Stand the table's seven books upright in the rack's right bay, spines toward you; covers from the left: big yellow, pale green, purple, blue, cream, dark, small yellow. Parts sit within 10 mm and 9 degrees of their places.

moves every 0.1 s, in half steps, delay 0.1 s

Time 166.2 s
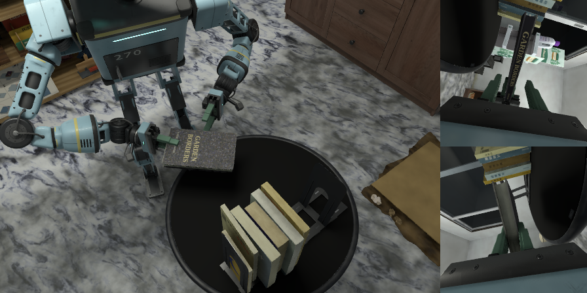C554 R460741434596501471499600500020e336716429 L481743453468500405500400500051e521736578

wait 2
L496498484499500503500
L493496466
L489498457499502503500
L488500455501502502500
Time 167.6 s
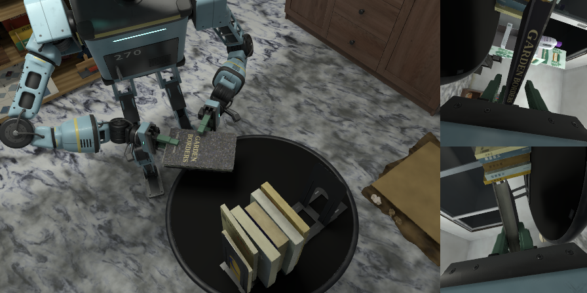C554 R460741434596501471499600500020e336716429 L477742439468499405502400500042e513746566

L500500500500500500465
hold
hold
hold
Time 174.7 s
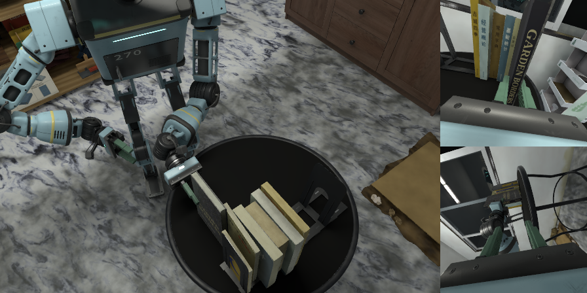C554 R418758436581500441500600500050e310717448 L480745380554519418417501445020e479745495

L515498483
L511496489
L508496494
L506498500
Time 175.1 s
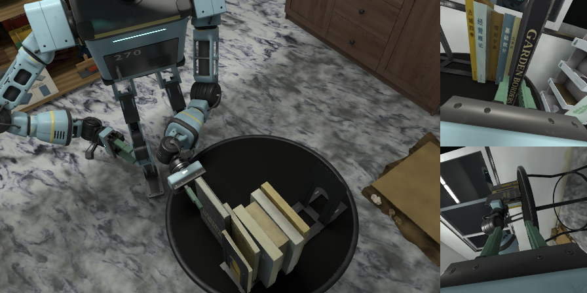C554 R418758436581500441500600500050e310717448 L482745377554519418417502445020e480743493

hold
hold
L512496487
L521496472
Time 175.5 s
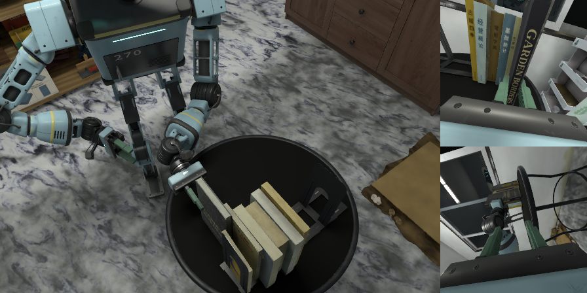C554 R418758436581500441500600500050e310717448 L483746375555519419417502445020e480743492

L528496463
L527498461
L529496460
L529496460
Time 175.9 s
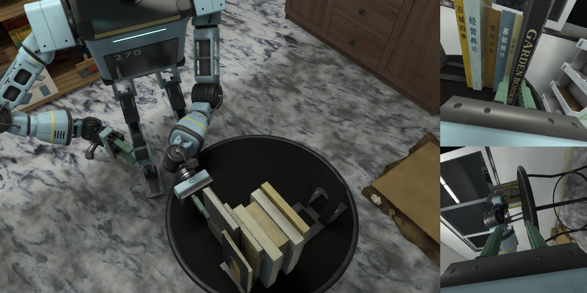C554 R418758436581500441500600500050e310717448 L489746367555519419417501444020e482737485

L529496460
L527496461497500497500
L525496466
L519496473
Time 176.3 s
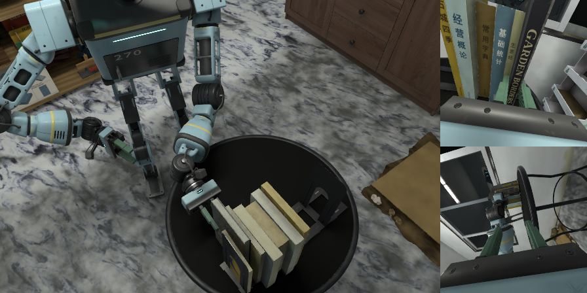C554 R418758436581500441500600500050e310717448 L495746358555519418417501445020e483731478

L512496482
L507496491
hold
hold
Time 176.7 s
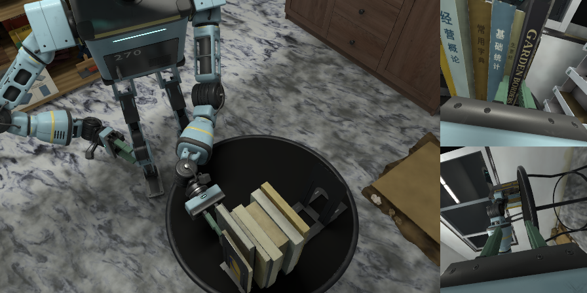C554 R418758436581500441500600500050e310717448 L497746356555519419417501444020e483728475

hold
L500500500500500500500
L500506500502500499500
L500510500503500501500
L500512500503500503510
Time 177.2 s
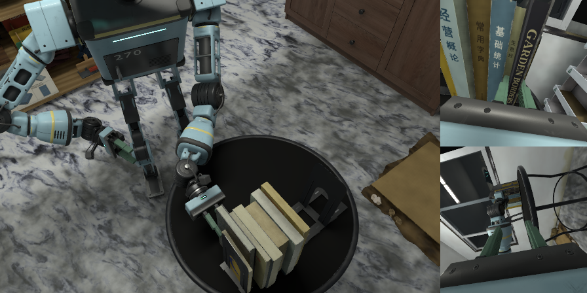C554 R418758436581500441500600500050e310717448 L497748356555521419417502444020e483727475

L498506501503500501506
L498508505
L490512517501500502500
L481516532502500504500
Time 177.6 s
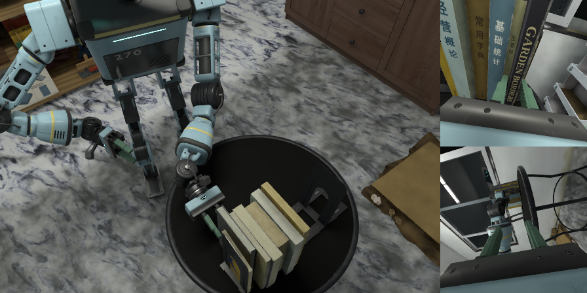C554 R418758436581500441500600500050e310717448 L495749357554523419417501444026e483729476

L477518538503500503500
L477516533504500505500
L480510515507504506500
L482504494509508505500
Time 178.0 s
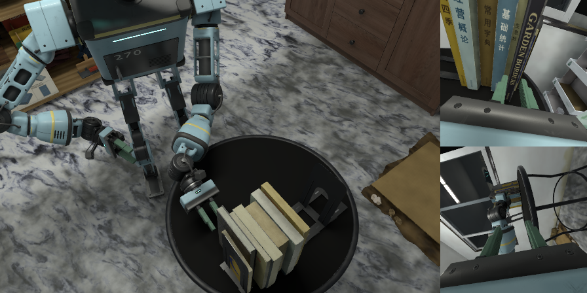C554 R418758436581500441500600500050e310717448 L491752363552528420416500445026e481735482

L483500485509508505500
L486500486509508505500
L499500481506506504500
L512500476
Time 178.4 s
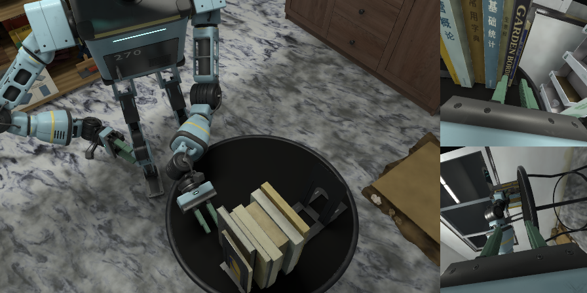C554 R418758436581500441500600500050e310717448 L488752360547534419413500450026e481732479

L519498473
L520500470
L518500471
L516500476
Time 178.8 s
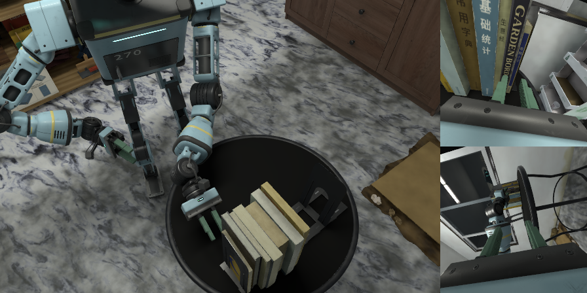C554 R418758436581500441500600500050e310717448 L492752354547534419413500450026e482726474

L510498487
L505498496
hold
hold
L488502518
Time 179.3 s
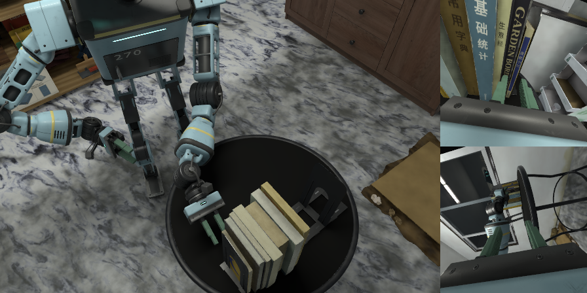C554 R418758436581500441500600500050e310717448 L494752352547534419413500450026e482724472

L475498538
L463480556
L457458563500500500534
L453456569
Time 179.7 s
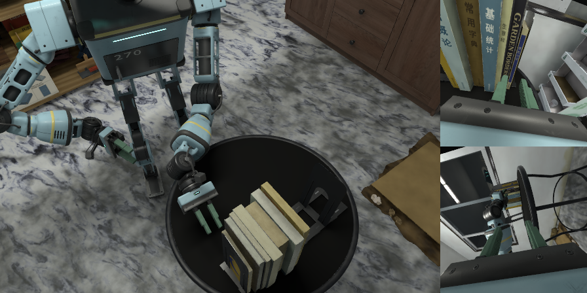C554 R418758436581500441500600500050e310717448 L486747363547534418413500450033e481735482

L453460569
L463470556
L474480541
L486488523
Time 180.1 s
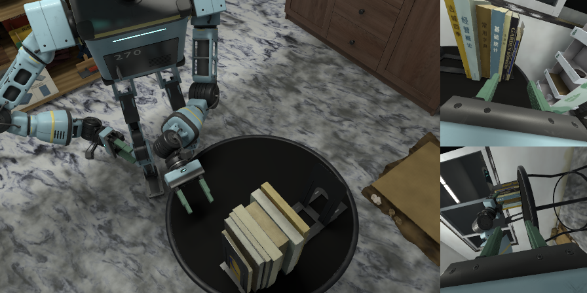C554 R418758436581500441500600500050e310717448 L478740375547534419413500450060e478741490

L493494509
hold
L498500501
hold
hold
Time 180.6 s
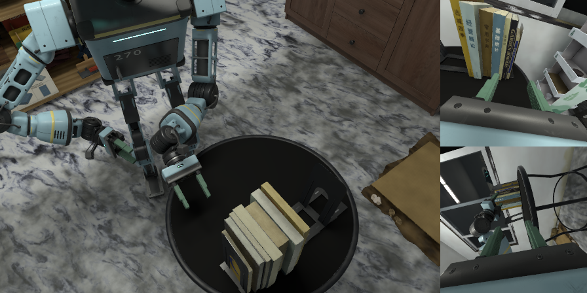C554 R418758436581500441500600500050e310717448 L477740377547534419413500450060e478742491

hold
hold
L500502500
hold
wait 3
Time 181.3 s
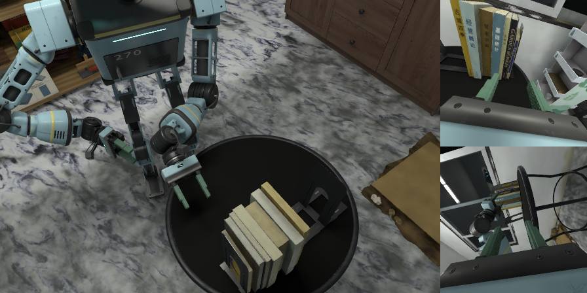C554 R418758436581500441500600500050e310717448 L477740377547534419413500450060e478742491

hold
hold
hold
hold
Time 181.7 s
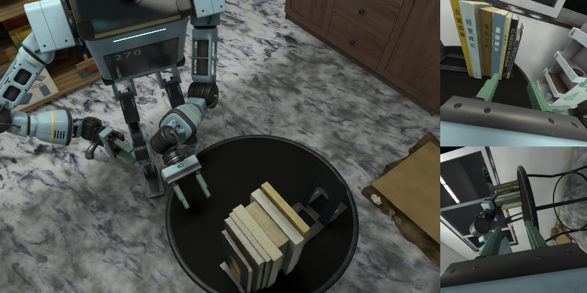C554 R418758436581500441500600500050e310717448 L477740377547534419413500450060e478742491

hold
hold
hold
hold
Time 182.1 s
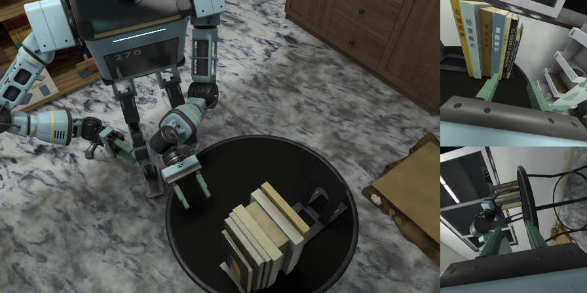C554 R418758436581500441500600500050e310717448 L477740377547534419413500450060e478742491

done
